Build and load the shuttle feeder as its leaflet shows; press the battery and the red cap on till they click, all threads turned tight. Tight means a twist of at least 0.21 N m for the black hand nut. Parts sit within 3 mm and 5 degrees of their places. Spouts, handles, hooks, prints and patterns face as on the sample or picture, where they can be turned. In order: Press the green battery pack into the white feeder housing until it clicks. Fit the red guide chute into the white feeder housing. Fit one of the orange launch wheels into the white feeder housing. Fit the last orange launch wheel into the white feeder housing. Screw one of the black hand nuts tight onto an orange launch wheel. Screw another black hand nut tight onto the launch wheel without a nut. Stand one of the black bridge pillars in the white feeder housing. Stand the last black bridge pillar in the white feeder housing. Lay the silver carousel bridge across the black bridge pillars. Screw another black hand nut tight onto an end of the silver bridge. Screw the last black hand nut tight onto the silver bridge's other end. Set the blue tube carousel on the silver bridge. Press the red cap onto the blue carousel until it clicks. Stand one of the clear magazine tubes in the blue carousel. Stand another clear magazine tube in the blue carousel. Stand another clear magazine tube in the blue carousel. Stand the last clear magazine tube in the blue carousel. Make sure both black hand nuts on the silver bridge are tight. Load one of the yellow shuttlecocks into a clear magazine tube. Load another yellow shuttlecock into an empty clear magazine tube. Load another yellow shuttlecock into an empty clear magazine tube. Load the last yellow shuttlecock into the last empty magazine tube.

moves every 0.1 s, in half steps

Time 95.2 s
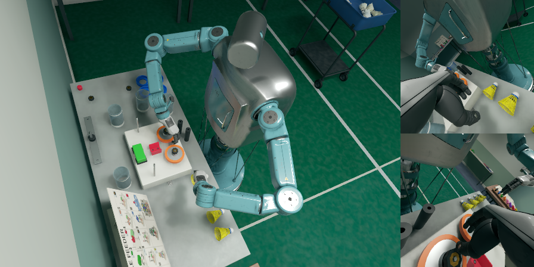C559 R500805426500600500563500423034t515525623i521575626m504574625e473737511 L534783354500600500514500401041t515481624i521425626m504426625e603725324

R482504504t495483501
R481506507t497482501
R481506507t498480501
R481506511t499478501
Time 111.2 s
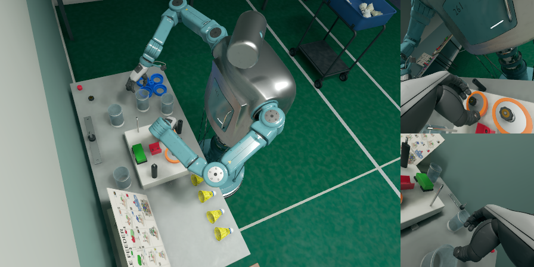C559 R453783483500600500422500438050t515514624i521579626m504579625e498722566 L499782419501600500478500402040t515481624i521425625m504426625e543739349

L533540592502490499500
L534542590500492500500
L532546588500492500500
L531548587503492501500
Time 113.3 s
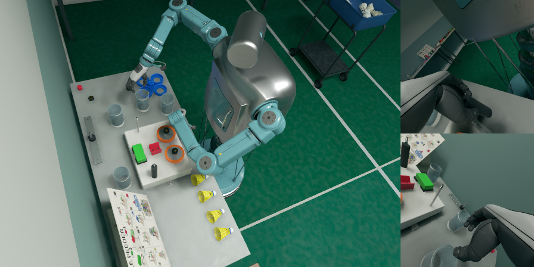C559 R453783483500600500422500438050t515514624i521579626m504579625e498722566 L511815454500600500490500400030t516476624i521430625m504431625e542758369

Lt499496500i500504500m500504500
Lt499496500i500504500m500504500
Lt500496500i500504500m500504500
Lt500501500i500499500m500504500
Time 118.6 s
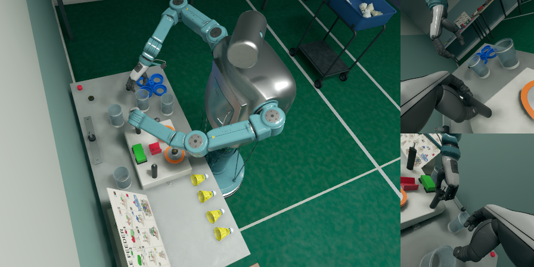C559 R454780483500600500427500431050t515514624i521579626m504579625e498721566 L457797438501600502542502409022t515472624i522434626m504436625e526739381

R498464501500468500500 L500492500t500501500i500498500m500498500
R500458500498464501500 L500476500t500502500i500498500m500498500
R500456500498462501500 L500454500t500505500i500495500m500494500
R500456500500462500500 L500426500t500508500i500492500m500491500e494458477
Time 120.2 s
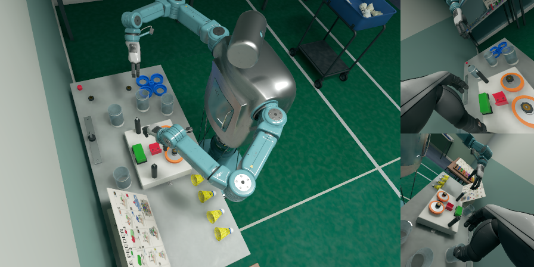C559 R453751483500600499508499400050t515514624i521579626m504579625e492716562 L486759390499600501576501435085t515503625i521404626m504404625e559717332

L560488406499480498500e595492457
L560488406499480498500e598492465
L559486404499478498500
L559484404500478500500
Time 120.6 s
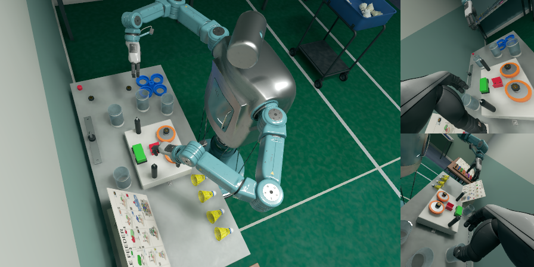C559 R453751483500600499507499400050t515514624i521579626m504579625e492716562 L500756370500600501585501448085t515503625i521403626m504404625e581715324

L557484405500478500500
L556484408497478499500
L554482415497480499500
L543484431499484498500
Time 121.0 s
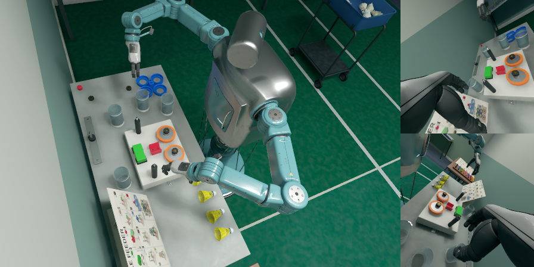C559 R453751483500600499507499400050t515514624i521579626m504579625e492716562 L510753353499600500592501460085t515503625i521403626m504404625e601714323

L529488451499490498500
L514494474499494498500
hold
hold
hold
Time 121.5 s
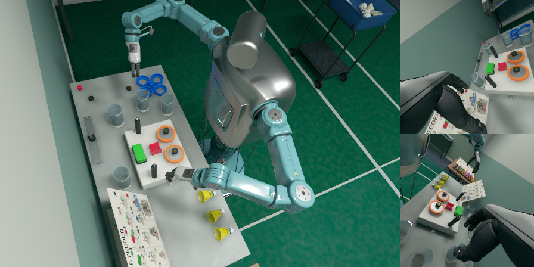C559 R453751483500600499507500400050t515514624i521579626m504579625e492716562 L515751346500600500594500466085t515503625i521403626m504404625e606714323

R500504500 L498504501
R498516501e497526497 L498514501e497518499
R498532501e492550496 L498530501e495540498
R497546499501500497500e492562496 L498544501e494556496
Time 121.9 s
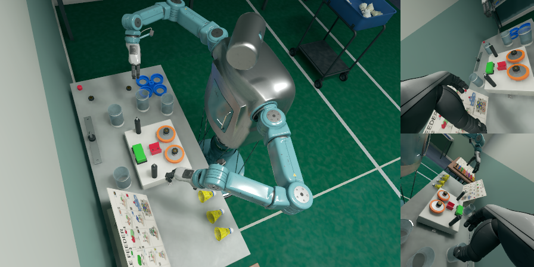C559 R453755483500600500507500400050t515514624i521579626m504579625e492721561 L514755346500600500594500465085t515503625i521403626m504404625e606718323

R497552499e493562498 L499552498e497560497
R500556500e496562499 L499556498e499558496
R500548500e496558501 L500550500e497552497
R500544500e496552499 L500546500e497548497
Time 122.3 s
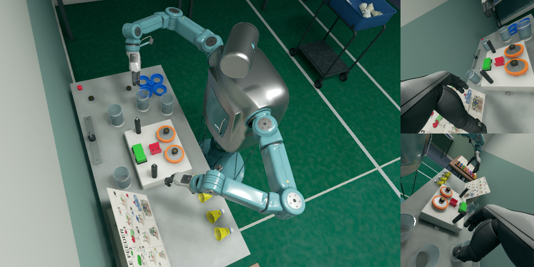C559 R453767483501600500507500400050t515514624i521579626m504579625e490734561 L514766346500600500594500465085t515503625i521403626m504404625e605730322

R500538500e496546501 L500540500e497544497
R500540500e496544501 L500540500e497542497
R500538500e496544501 L500538500e497540497
R500538500e496544501 L500536500e499540496
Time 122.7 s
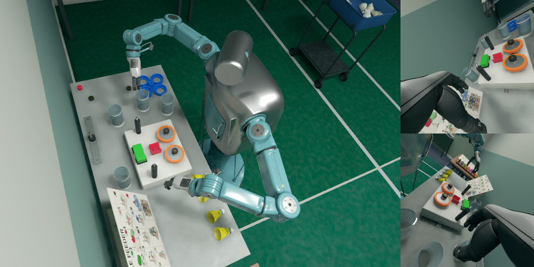C559 R453775483500600500507500400050t515514624i521579626m504579625e489744561 L514775346500600500594500465085t515503625i521403626m504404625e605740322

R502538499e496544501 L503536501e499540496
R502536499e496546501 L503536501e499540496
R501524502e494544500 L503528501e499538496
R501510502499500503500e496530499 Le499524498
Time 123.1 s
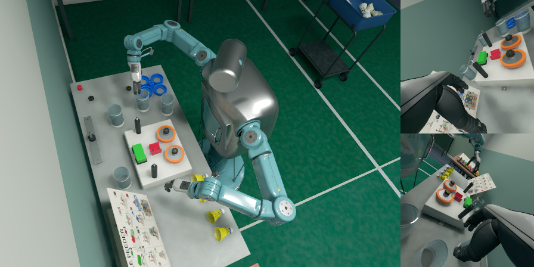C559 R453782483500600500507500400050t515514624i521579626m504579625e488754562 L514783346500600500594500465085t515503625i521403626m504404625e605748321

hold
R503500501500500500500
hold
hold
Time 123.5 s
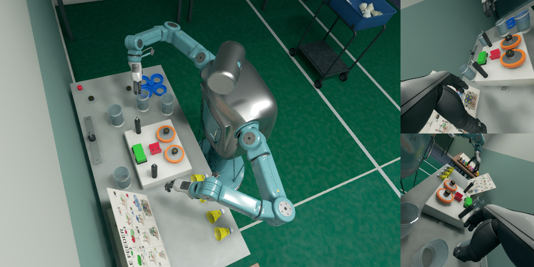C559 R453783483500600500507500400050t515514624i521579626m504579625e489755562 L515783346500600500594500465085t515503625i521403626m504404625e605749321

R490490491500506500500
R480480480500514500500 L500500500
R459488462500524500500
R441502447500532500500
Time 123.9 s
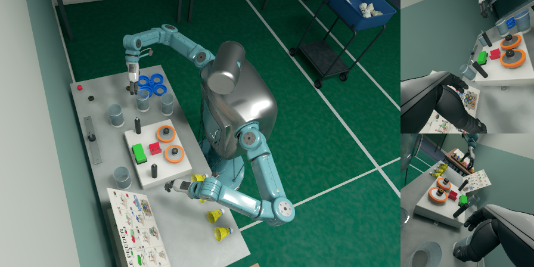C559 R449780479500600500497500400050t515514624i521579626m504579625e484758557 L514783346500600500594500465085t515503625i521403626m504404625e605749321

R431514438500536500500
R430522436500538500500
R430528436501540502500
R430532436501540502500
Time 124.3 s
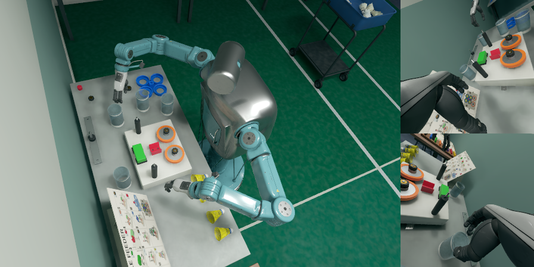C559 R434784465501600500470500405050t515514624i521579626m504579625e474764543 L514783346500600500594500465085t515503625i521403626m504404625e605749321

R431536438499538503500
R432540440499538503500
R433544439501538502500
R433546439501538502500
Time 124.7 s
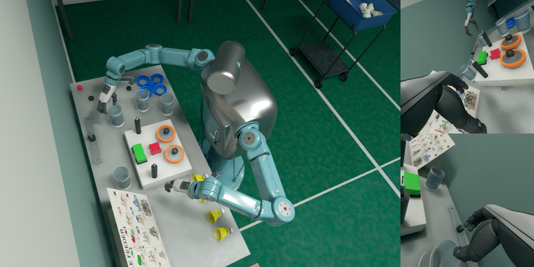C559 R419792452501600500444501417050t515514624i521579626m504579625e468769529 L514783346500600500594500465085t515503625i521403626m504404625e605749321

R437550442499538503500
R437554444499540503500
R441558447501540502500
R443564448501538502500
